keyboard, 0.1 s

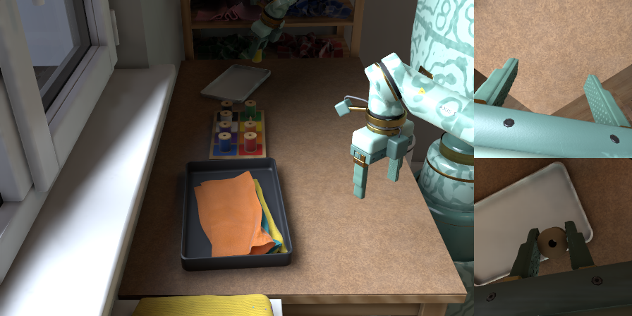R 42 625 1571, -35 90 27, 62 1 79, 29. L 248 588 811, 1 100 0, 82 0 57, 80. Base. Camera 715, -1 54 84, 100 3 0

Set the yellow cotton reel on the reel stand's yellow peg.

R> a1 r3 s11 q2 x5
